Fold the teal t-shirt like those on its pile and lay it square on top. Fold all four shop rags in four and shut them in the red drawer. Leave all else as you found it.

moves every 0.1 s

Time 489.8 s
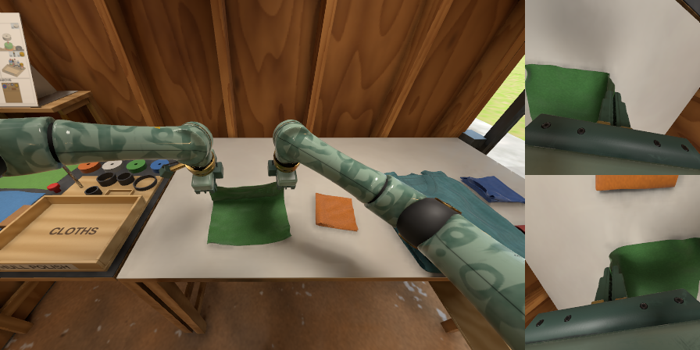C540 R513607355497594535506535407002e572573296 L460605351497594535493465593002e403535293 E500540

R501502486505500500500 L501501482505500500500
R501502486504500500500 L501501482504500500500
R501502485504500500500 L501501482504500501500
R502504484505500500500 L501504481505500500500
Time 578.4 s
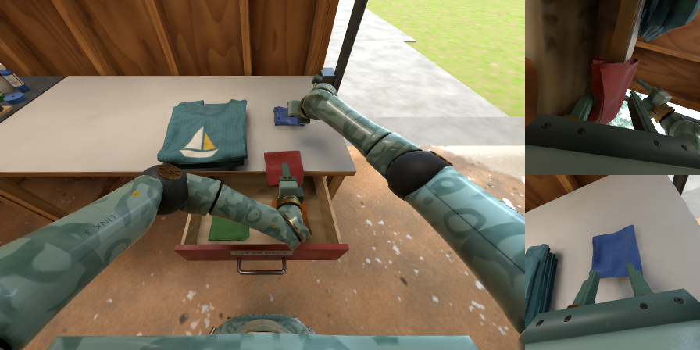C551 R530608404485567573599513509049e569569298 L515622346500521598500402521058e453574295 E500552

L500496496
L500496496501500500490
L499497497501499500500
L500497497502499500490
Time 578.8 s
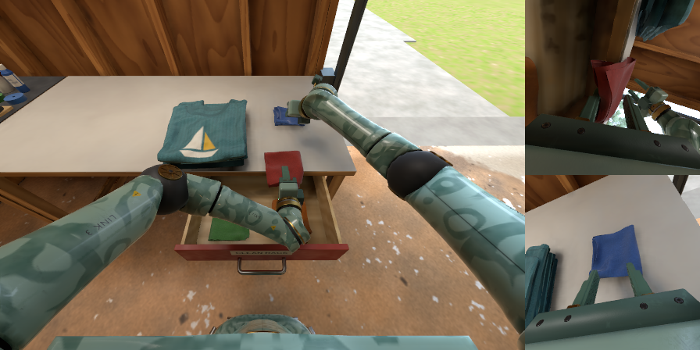C551 R530608404485567573599513509049e569569298 L515621344500519598500402519040e454574295 E500552

L500497498
L500497498
L500497499
L500498499
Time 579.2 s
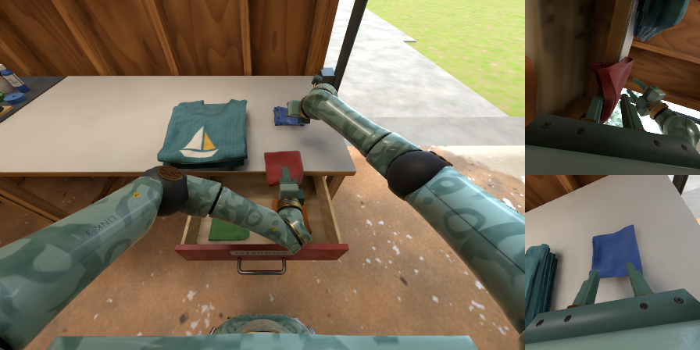C551 R530608404485567573599513509049e569569298 L515620344499518598500402518030e453574295 E500552

hold
hold
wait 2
L500501499501500500496
L500501499501500500491
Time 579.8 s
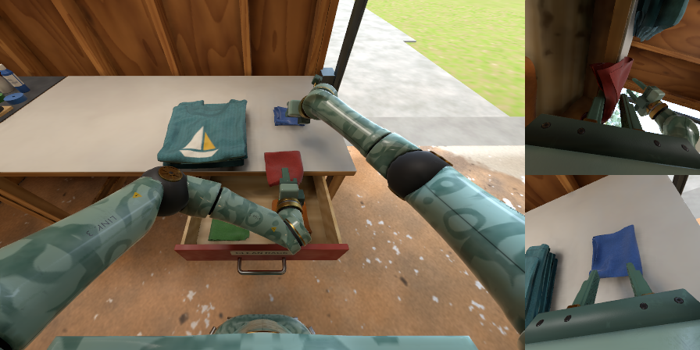C551 R530608404485567573599513509049e569569298 L515620344499517598500402517021e453575295 E500552

L500501500
L500501500500501500496
L500502499
L500502499500500500494
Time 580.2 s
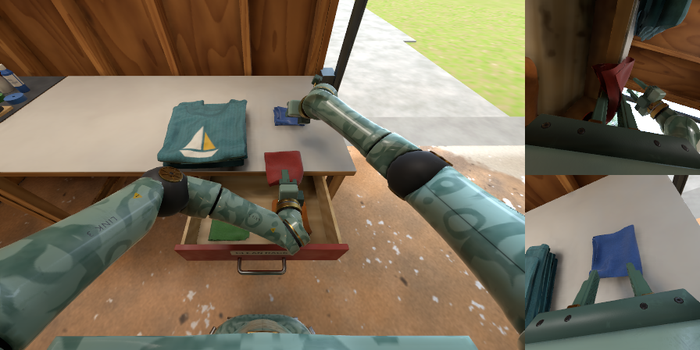C551 R530608404485567573599513509049e569569298 L515621344500517598500402517017e453575294 E500552

hold
L500501500500500500496
L500501500
L500502499
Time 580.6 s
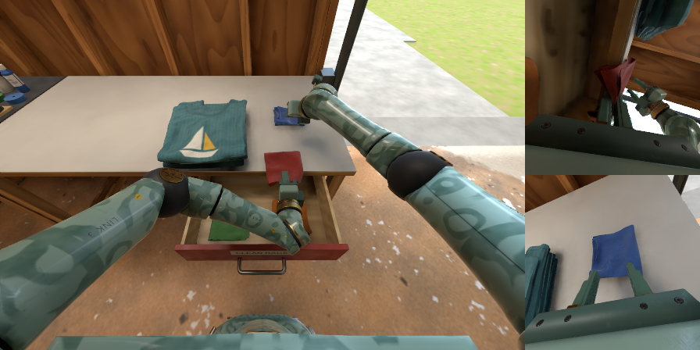C551 R530608404485567573599513509049e569569298 L515622344500517599500401517006e454575294 E500552

hold
L500501499
hold
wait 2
L500494499497500500500
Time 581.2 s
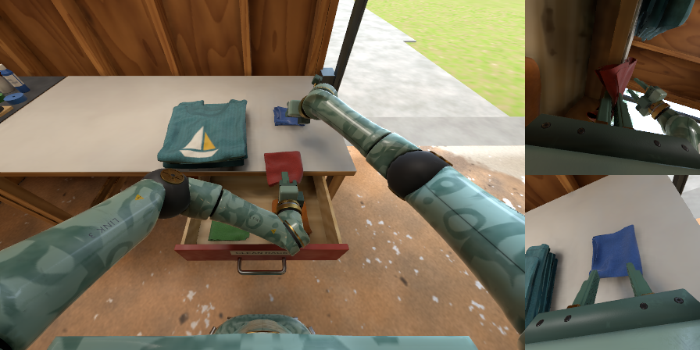C551 R530608404485567573599513509049e568569298 L515622344500517599500401517007e454576294 E500552

L500487498494500500500
L499482498493500500500
L499481498494500500500e493485508
L500481498494500500500
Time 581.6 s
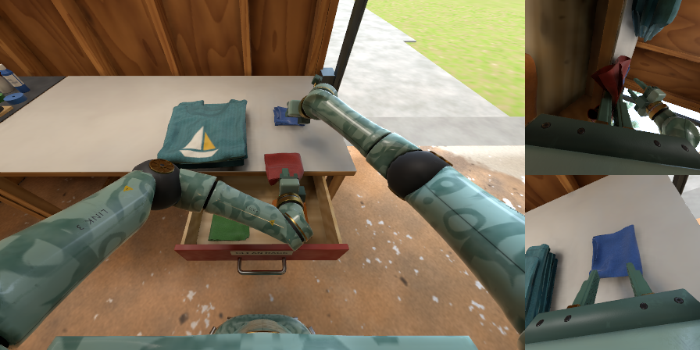C551 R530608404485567573599513509049e569569298 L515616343500526597500403526006e451571297 E500552

L500482497494500500500
L499481494491500500500
L497480491488500500500
L496479490487500500500
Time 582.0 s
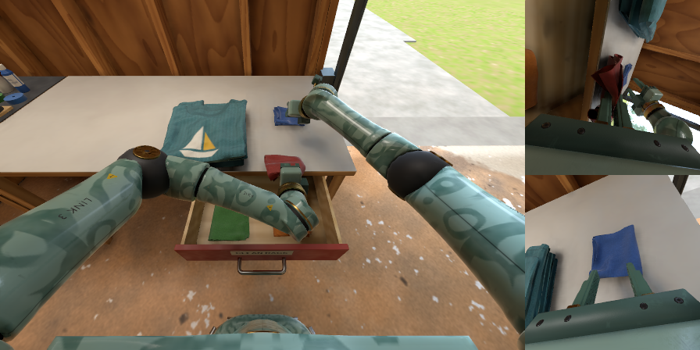C551 R530608404485567573599513509049e568569298 L515609340500538592500408538006e447566299 E500552

L497479489487500500500e491486505
L497479488487500500500e493486505
L495480488487500501500
L485487488487499501500
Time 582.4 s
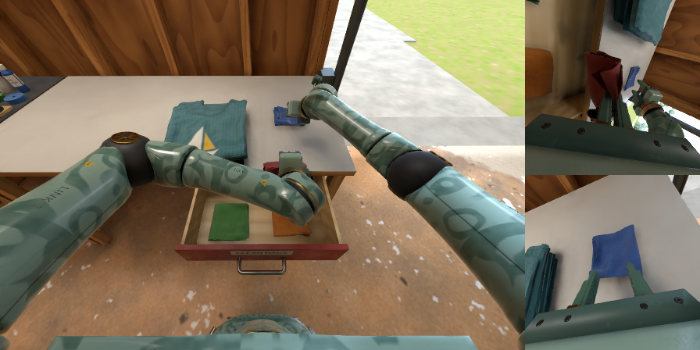C551 R530608404485567573599513509049e568569298 L513600336500556583500417556006e443560301 E500552

L476493488488499500500
L470498487488500500500
L469498486488500500500
L470498486488500500500
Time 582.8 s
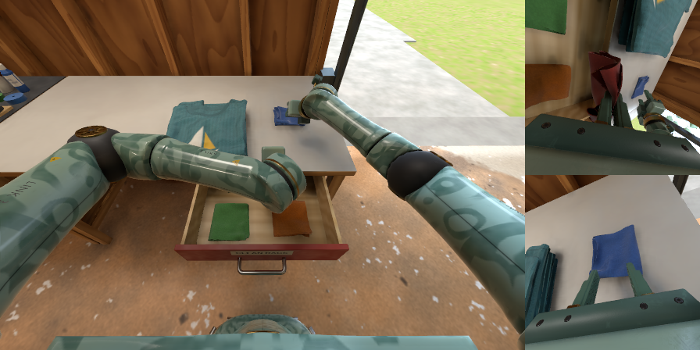C551 R530608404485567573599513509049e569569298 L502598330500569572500428569006e431558302 E500552

L469499487489499501500
L467503493492499501500
L464508499495500500500
L462510502496500500500
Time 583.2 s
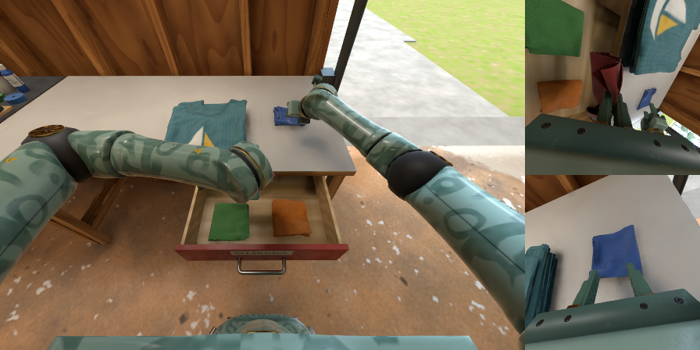C551 R530608404485567573599513509049e568569298 L489599327500578563500437578006e417557299 E500552

L462510503497500500500
L463510503497499500500
L466509502497499501500
L478505501
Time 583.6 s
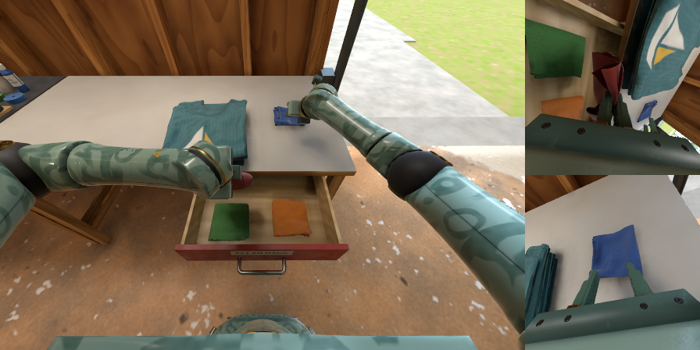C551 R530608404485567573599513509049e569569298 L474604328500580559500441580006e402559292 E500552

hold
L499500500
hold
hold
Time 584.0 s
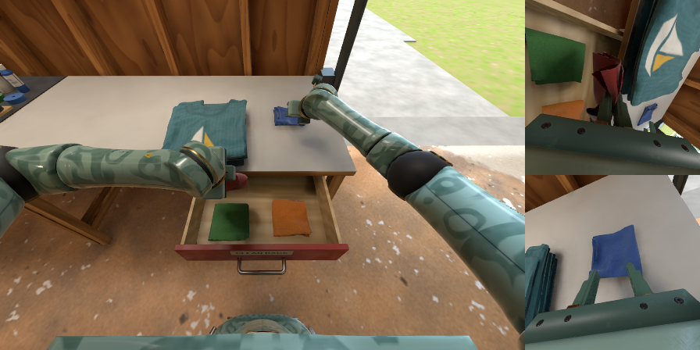C551 R530608404485567573599513509049e569569298 L471604328499581559500441581006e400559291 E500552

hold
hold
hold
hold
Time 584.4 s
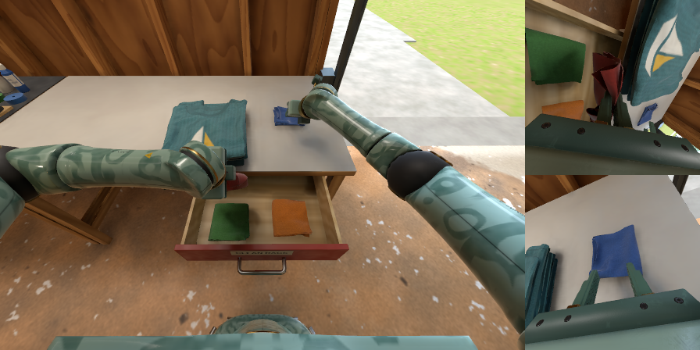C551 R530608404485567573599513509049e569569298 L471604328499581559500441581006e400559291 E500552

hold
hold
hold
hold
